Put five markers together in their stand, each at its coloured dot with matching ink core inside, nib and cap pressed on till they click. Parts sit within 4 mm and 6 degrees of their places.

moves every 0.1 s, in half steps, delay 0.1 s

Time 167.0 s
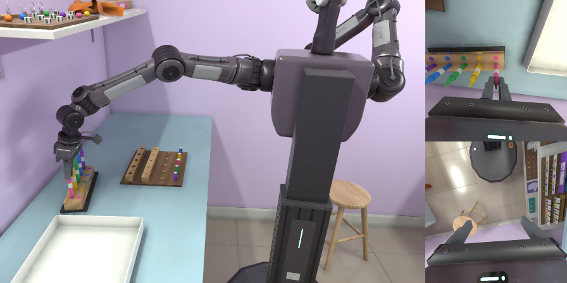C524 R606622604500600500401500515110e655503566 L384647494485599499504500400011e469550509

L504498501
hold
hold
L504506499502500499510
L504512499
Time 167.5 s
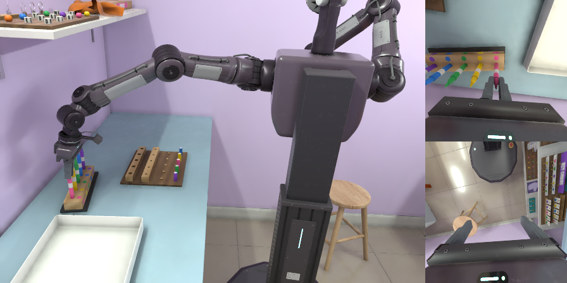C524 R606622604500600500401500515110e655503566 L385647494485599499504499400011e469550509

hold
hold
hold
L504496499500500500515
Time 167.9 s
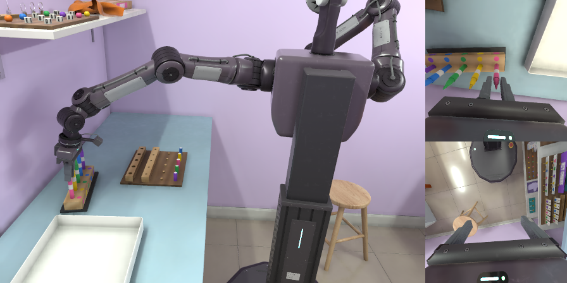C524 R606622604500600500401500515110e655503566 L385649494485599499504500400021e469551509

L503490497
L503478497
L504462499
L504452501
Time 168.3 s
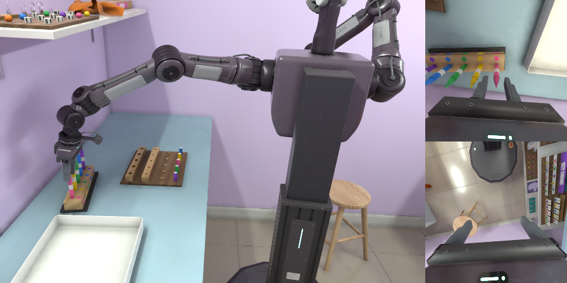C524 R606622604500600500401500515110e655503566 L385647494485599499504500400036e469549509

L508444512501502502500
L514442529503506501500
L528454556502510499500
L540470579500514500500
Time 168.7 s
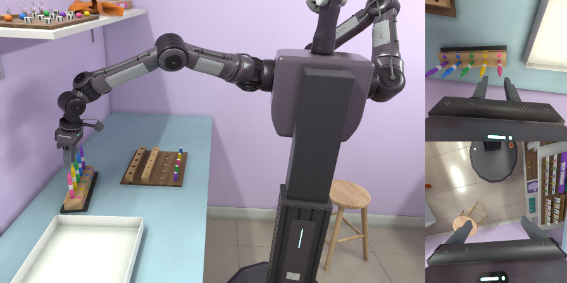C524 R606622604500600500401500515110e655503566 L386635498484599500502500400036e472540508

L547486588501516502500e522452501
L551496588501518502500
L558504584501518502500
L566510577503516501500
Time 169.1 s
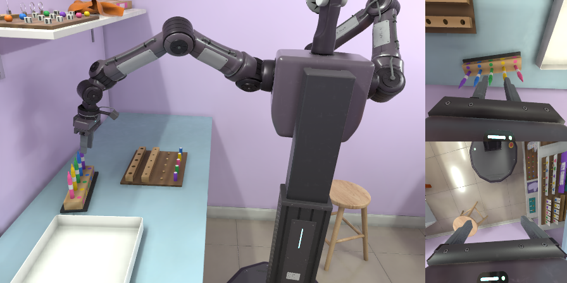C524 R606622604500600500401500515110e655503566 L396631517483599502490500401036e478528508

L573516570502516499500
L579518566502518499500
L583522558501518502500
L588524548501516502500
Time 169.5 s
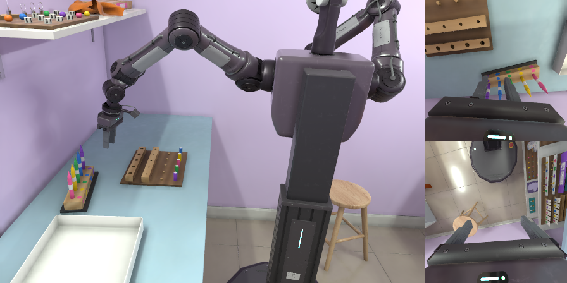C524 R606622604500600500401500515110e655503566 L411635534483598504477500403036e482524505

L593526538502516499500e513488489
L596526529502516499500
L598528520501516502500
L599532511501516502500e510478511
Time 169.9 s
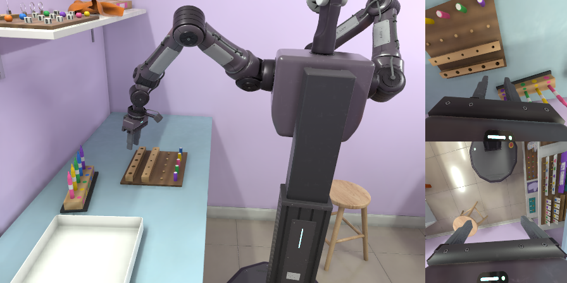C524 R606622604500600500401500515110e654503566 L431641544483598507465500406036e486521502

L600534502502516499500e507470532
L598536496500516500500e502480525
L595540493501516502500e491488535
L591546488501516502500e475492557
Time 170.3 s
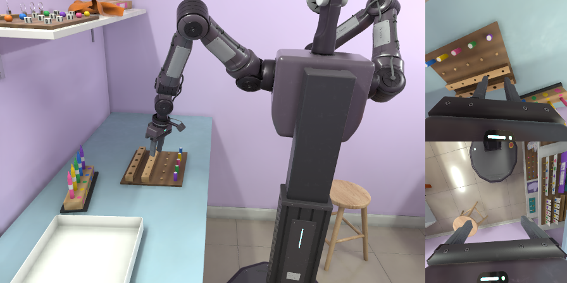C524 R606622604500600500401500515110e654503566 L453649545483598509453500412036e487516505

L573550486500512500500e461508566
L552552486502508499500e458526550
L528540490502506499500
L513524494
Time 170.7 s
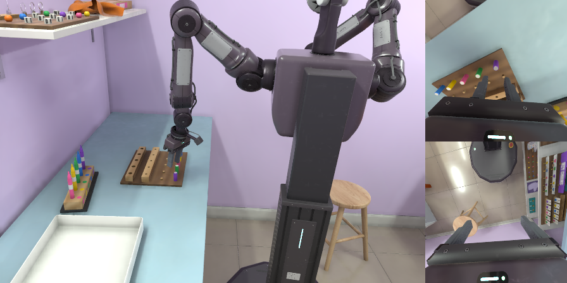C524 R606622604500600500401500515110e654503566 L470660543483598511445500416036e480518517

L505512496
hold
L500500500
L500500500
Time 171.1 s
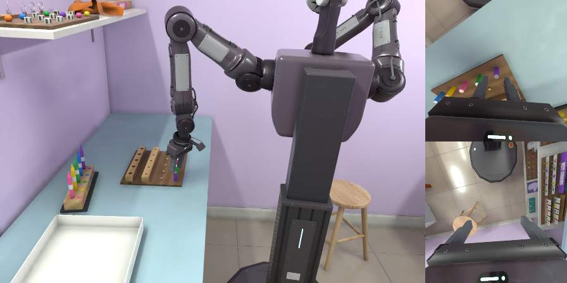C524 R606622603500600500401500515110e654503566 L471664543483598512444500417036e477521518

hold
hold
hold
hold
L501498497
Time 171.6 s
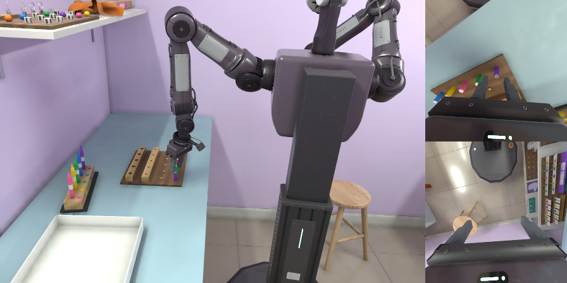C524 R606622604500600500401500515110e654503566 L471664543483598512444500417036e477521519

L501498496
hold
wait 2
L501508497
L501522497500500500489
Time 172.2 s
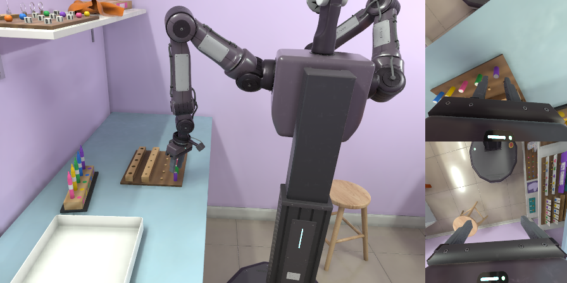C524 R606622604500600500401500515110e654503566 L471664543483598512444500417036e477521518

L501536497
L499542498
L501534497
L502520499
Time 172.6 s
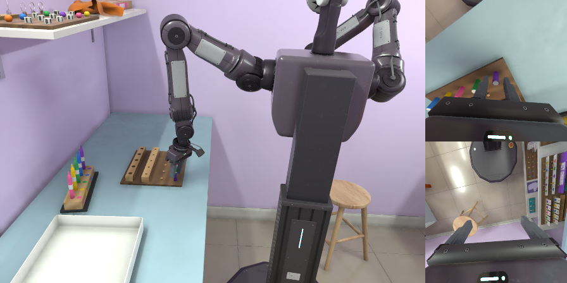C524 R606622604500600500401500515110e654503566 L471671543483598512444500417026e472528521

L501508497
hold
L503498497
L503498497500500500475
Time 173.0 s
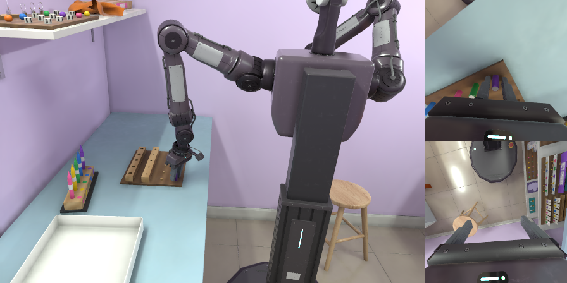C524 R606622604500600500401500515110e654503566 L471674543483598512444500417025e471531523

hold
hold
hold
L502496499
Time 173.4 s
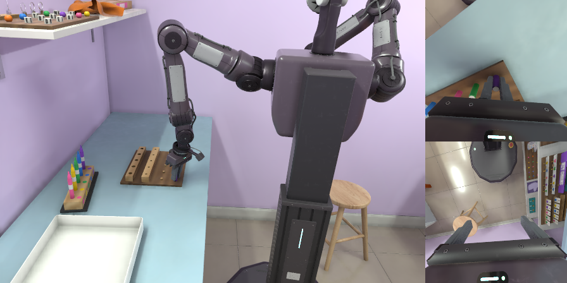C524 R606622604500600500401500515110e654503566 L471674543483598512444500417015e471531523

L502478499
L499458498
L488442502501498502500
L475432506500494500500
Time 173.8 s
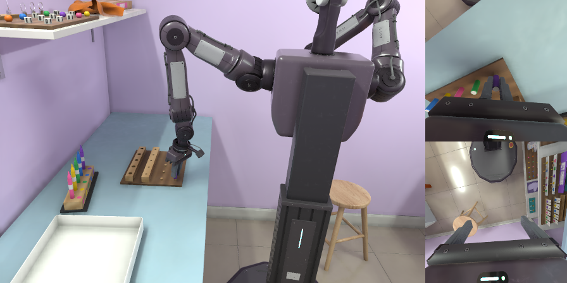C524 R606622604500600500401500515110e654503566 L470669543483598511444500417014e473527521

L452428514500490500500
L431432519500486500500
L419440521500484500500
L412444520500482500500
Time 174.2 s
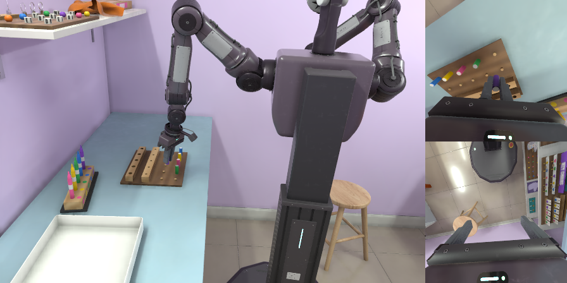C524 R606622604500600500401500515110e654503566 L460654546482598510450500413014e483514517

L409448518500482500500
L408452514500482500500
L406456511501482502500
L405458507501482502500
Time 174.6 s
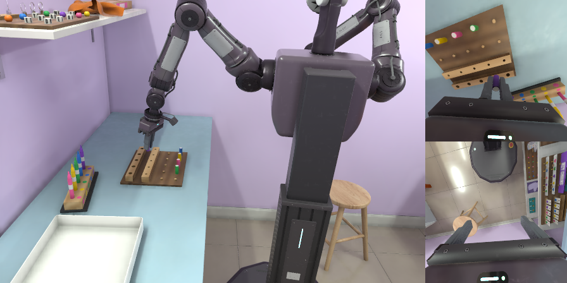C524 R606622604500600500401500515110e654503566 L439643550481598507463500407014e486511518

L402458504501480502500
L401460502500480500500
L402464497500482500500
L403466493501482502500
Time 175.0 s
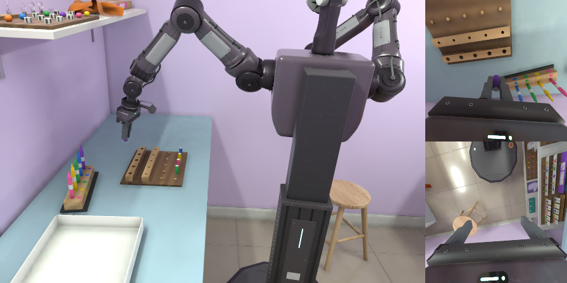C524 R606622604500600500401500515110e654503566 L417634551480598505477500403014e482514521

L401470487501480502500e465542520
L399476484501480502500e460556518
L401486481501482502500e457566527
L406498479500482500500e457572542
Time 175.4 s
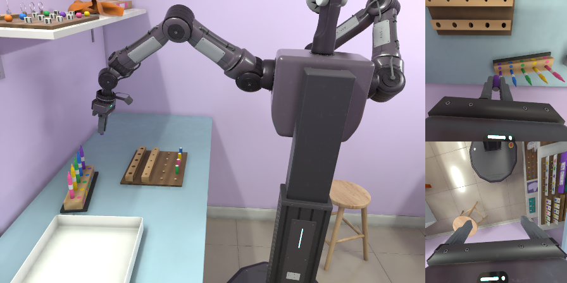C524 R606622604500600500401500515110e655503566 L395628549480598502492500400014e475523525

L424516481501484502500e460578539
L449532486499490503500e470574529
L475532489499494503500
L494520494
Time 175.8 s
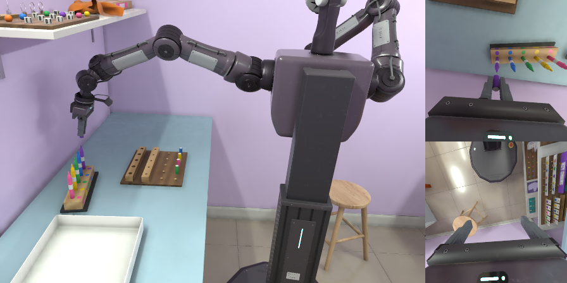C524 R606622604500600500401500515110e655503566 L378632546480598500503500400014e467539532

L501508496
L503502497
hold
L502500499
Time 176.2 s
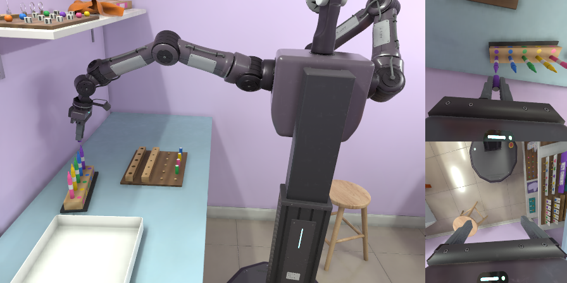C524 R606622604500600500401500515110e655503566 L377635545480598499505500400014e466542532

L501500497
hold
hold
hold
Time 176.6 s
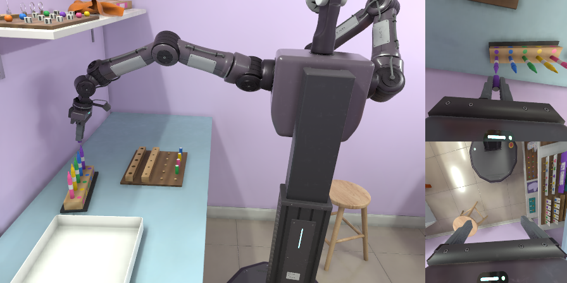C524 R606622604500600500401500515110e655503566 L377635545480598499505500400014e466542532

hold
L504510499
L504524501
L504530499
L503528497
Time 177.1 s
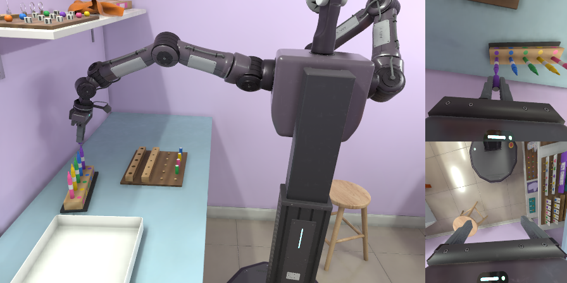C524 R606622604500600500401500515110e655503566 L377638546480598499504500400014e465543533

L504524499
L504520499
L504516499
L501516497
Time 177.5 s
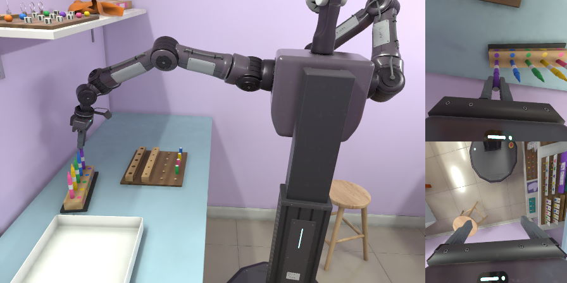C524 R606622604500600500401500515110e655503566 L377644546480598499505500400014e464547533

L501516497
L501516497
L504522499501502497500
L504526501501502496500
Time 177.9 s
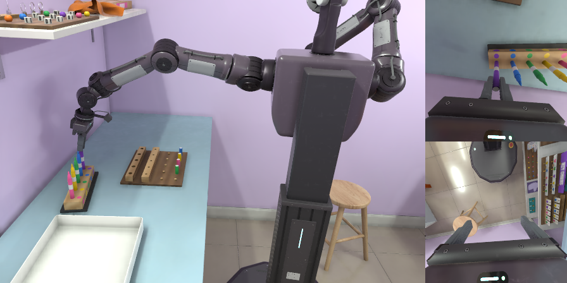C524 R607622604500600500401500515110e655502566 L376646545479598499505500400014e464549534

L503528503
L503532503
hold
L506530504
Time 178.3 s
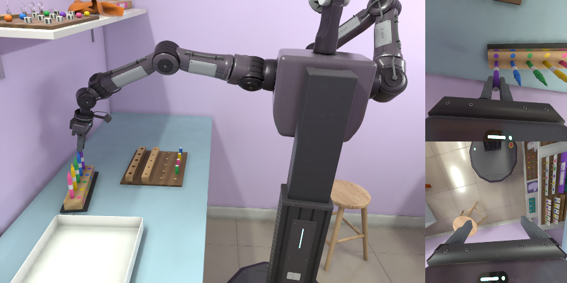C524 R607622604500600500401500515110e654503566 L376647545479598500505501400014e464551534

L506522504
L505510502
L505498502499500498500
L504488501
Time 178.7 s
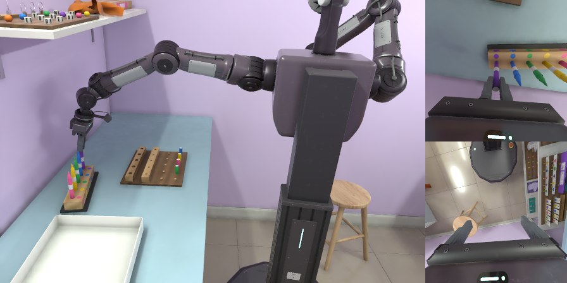C524 R606622604500600500401500515110e654503566 L377647545480598500504501400014e464550534

L506484498
L508486497501500502500
hold
L503496497
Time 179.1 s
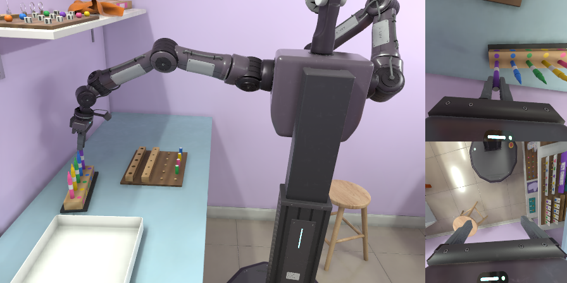C524 R606622604500600500401500515110e655503566 L377645546480598499504500400014e464548533

hold
hold
hold
hold
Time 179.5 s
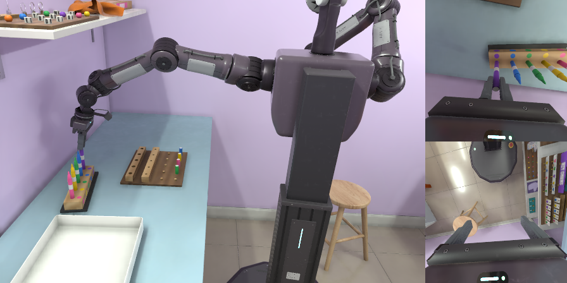C524 R606622604500600500401500515110e655503566 L377645546480598500504500400014e464547533

L503502497500500500510
L501508497500500500511
L502508499
hold
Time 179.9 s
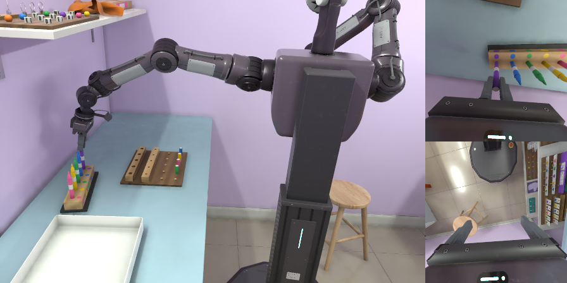C524 R606622604500600500401500515110e655503566 L377646545480598499504500400014e464548533

hold
L503496497500500500511
L503488497
L504478499
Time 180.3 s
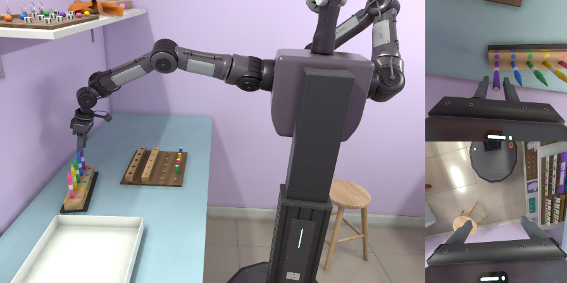C524 R606622604500600500401500515110e655503566 L377646546480598499504500400036e464549533

L503466497
L504456499
L515450507500504500500
L532448519500508500500
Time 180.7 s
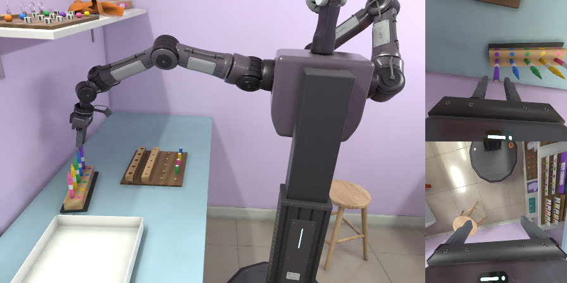C524 R606622604500600500401500515110e655503566 L377640546480598499504500400036e465545532

L556460534500512500500
L579478547500516500500
L591492551500518500500
L595504548502518499500
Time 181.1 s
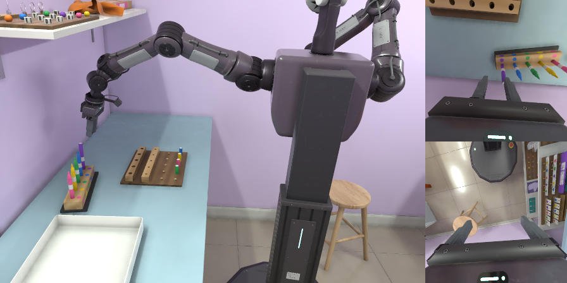C524 R606622604500600500401500515110e655503566 L388632553479598501495500400036e469533526

L598512541502518499500
L599516532500520500500
L601520525500520500500
L604524520501518497500
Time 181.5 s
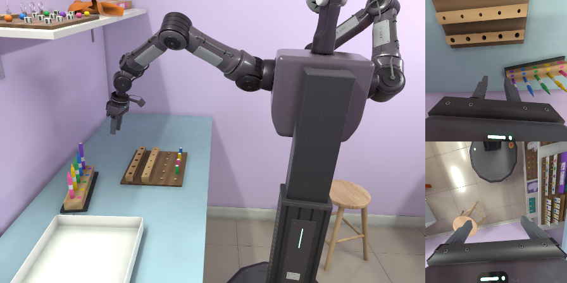C524 R606622604500600500401500515110e654503566 L410634563479598504481500402036e474526518

L603524511501518497500
L602526503500518500500
L603530492500518500500
L603532486499518498500
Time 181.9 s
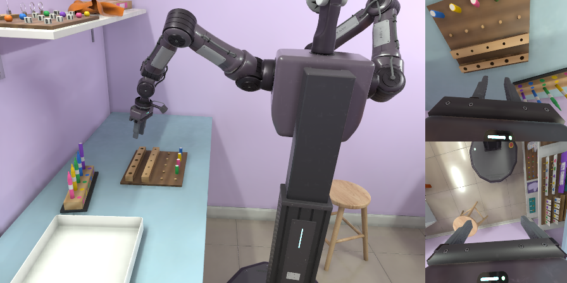C524 R606622604500600500401500515110e654503566 L432640567480598507467500406036e478523512

L599534481499518498500
L595536476502518499500
L593544470502518499500
L586548468500516500500
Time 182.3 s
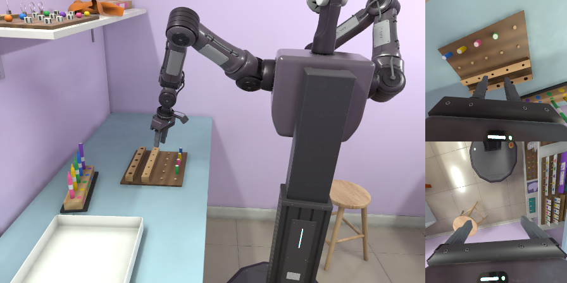C524 R606622604500600500401500515110e654503566 L455648563482598510454500411036e480522509

L569554472500514500500
L547554478500510500500
L527542487
L510526492500502500500
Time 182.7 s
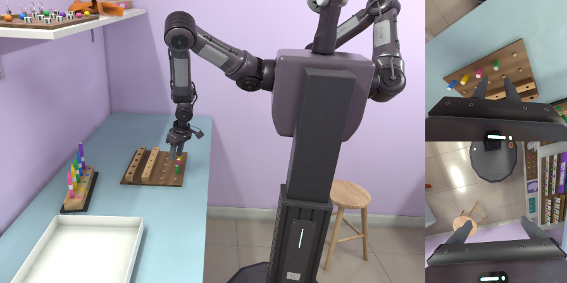C524 R606622604500600500401500515110e654503566 L470660558482598512445500417036e477526511

L502512495
L503504497
hold
hold
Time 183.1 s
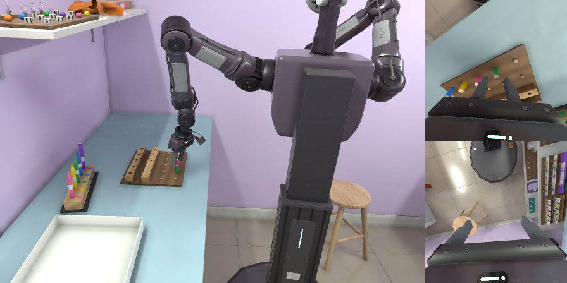C524 R606622604500600500401500515110e654503566 L471664557483598512444500417036e475529513

hold
hold
hold
L499510498
L499522498500500500489
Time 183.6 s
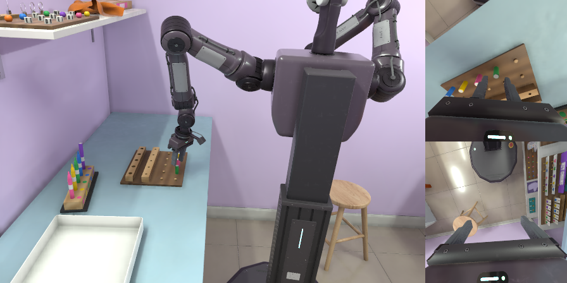C524 R606622604500600500401500515110e654503566 L471664557483598512444500417036e475529513

L502534499
L501542497
L501534497
L501520497
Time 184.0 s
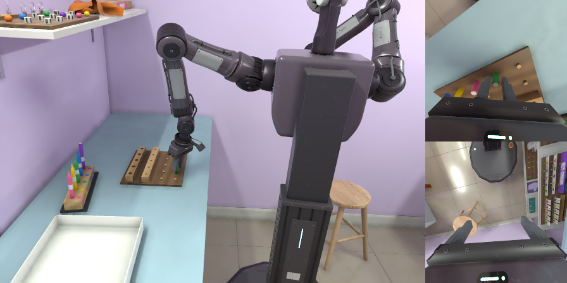C524 R606622604500600500401500515110e654503566 L471672557483598511444500417025e471535517

L501508497
hold
hold
L501498497500500500475
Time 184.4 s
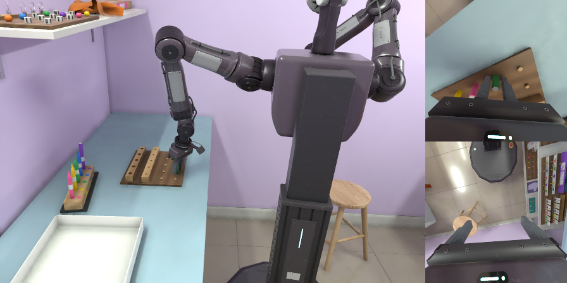C524 R606622604500600500401500515110e654503566 L471674557483598512444500417025e469537519

hold
hold
hold
hold
hold
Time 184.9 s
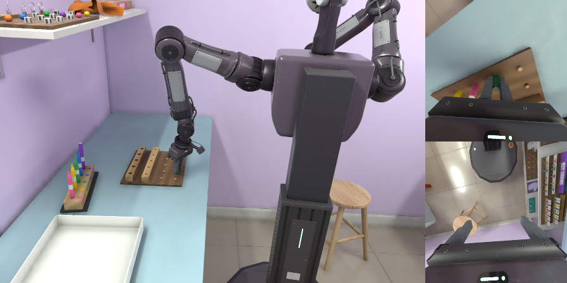C524 R606622604500600500401500515110e654503566 L471674557483598511444500417014e469537519

L502496499
L502478499
L499458498
L489444499500498500500e528464463
L475436502500494500500
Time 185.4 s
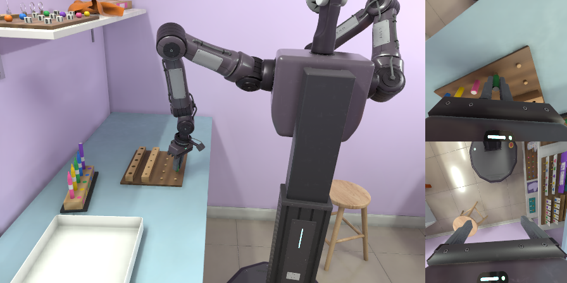C524 R606622604500600500401500515110e654503566 L471669557483598511444500417014e471533516

L451434504500490500500
L428436505500488500500
L417442503500486500500
L413448500500484500500
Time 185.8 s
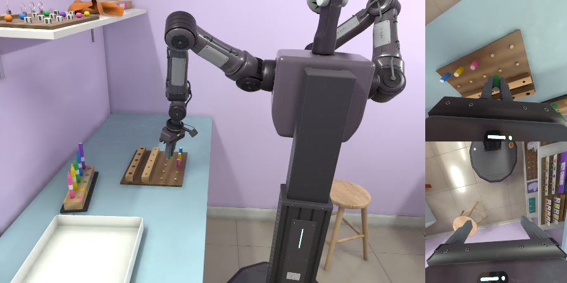C524 R606622604500600500401500515110e654503566 L460655558482598510450500413014e479525509

L410452495502484499500
L409454489502484499500
L410458484501484502500
L411460480501484502500
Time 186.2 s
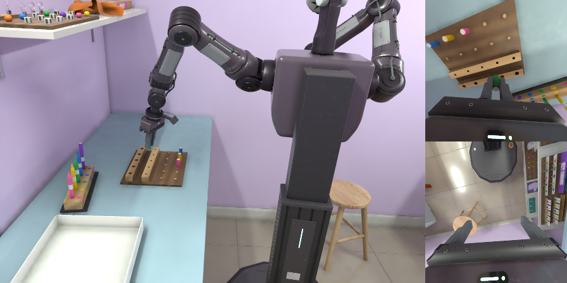C524 R606622604500600500401500515110e654503566 L440645557482598508461501408014e482522508

L411460473500484500500
L411462467500482500500
L414464459498482501500
L416466452499484503500
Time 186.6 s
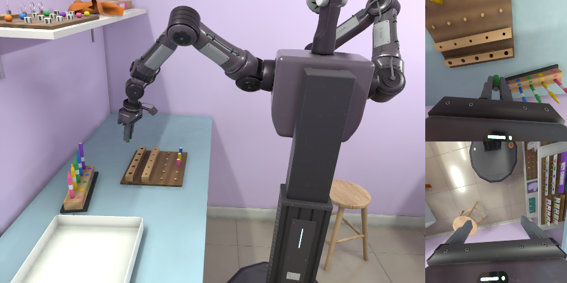C524 R606622604500600500401500515110e655503566 L419636552481598506473501404014e481522509

L419468447501484502500
L421470442500482500500
L424476437500482500500
L426482432501482502500
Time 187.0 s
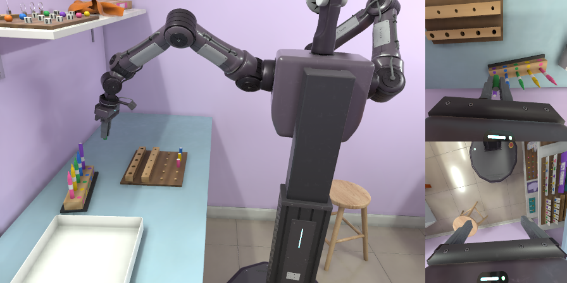C524 R606622604500600500401500515110e655503566 L401629540480598503487500401014e478524512

L431492428501482502500
L439504428500484500500
L455522441500488500500
L469534460499492503500
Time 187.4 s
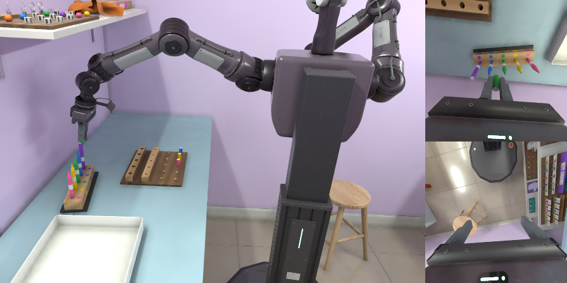C524 R606622604500600500401500515110e655503566 L385628525480598501500501400014e472532516

L486530477499494503500
L497518491
L503510497
L504504499
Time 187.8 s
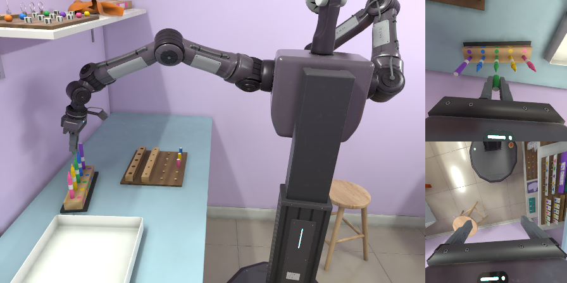C524 R606622604500600500401500515110e655503566 L380634520480598499504500400014e469539517

hold
L501500497
hold
hold
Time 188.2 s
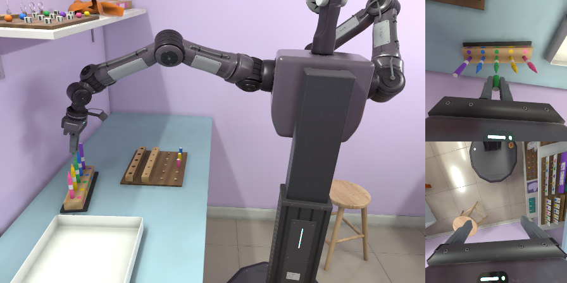C524 R606622604500600500401500515110e655503566 L380635520479598499504500400014e469539517

hold
L503510497
L505522496
L504528499
